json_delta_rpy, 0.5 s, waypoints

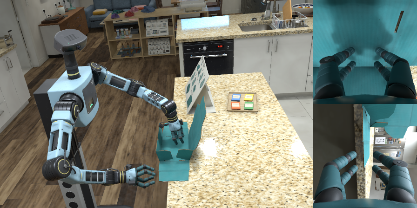R 429 -249 927, 95 24 -18, 19 0 98, 35, tips 19 -26 131, 19 25 131, -19 25 131, -19 -26 131. L 564 56 937, 20 0 -98, 2 100 0, 44, tips 18 30 131, 19 -30 131, -19 -30 131, -19 30 131. Base. Camera 649 -1441 1969, -12 88 -46, 99 8 -10

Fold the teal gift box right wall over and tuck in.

{"right": {"position": {"x": -4.0, "y": 5.3, "z": -10.8}, "rotation": {"roll": 0.3, "pitch": -10.7, "yaw": 1.2}, "thumb": {"thumb_x": 0.0, "thumb_y": 0.5, "thumb_z": -0.3}, "index": {"index_x": 0.0, "index_y": 0.2, "index_z": 0.1}, "middle": {"middle_x": 0.0, "middle_y": 0.2, "middle_z": 0.0}, "ring": {"ring_x": 0.0, "ring_y": -0.1, "ring_z": 0.0}}, "left": {"position": {"x": 0.6, "y": 1.0, "z": -11.3}, "rotation": {"roll": -0.1, "pitch": -0.4, "yaw": 0.1}, "grip": 0.44, "thumb": {"thumb_x": 0.0, "thumb_y": 0.5, "thumb_z": 0.8}, "index": {"index_x": 0.0, "index_y": -4.2, "index_z": 2.1}, "middle": {"middle_x": 0.0, "middle_y": -0.4, "middle_z": 0.1}, "ring": {"ring_x": 0.0, "ring_y": 0.0, "ring_z": 0.5}}, "base": {"forward": -0.1, "left": -0.1, "turn_left": 0.0}}
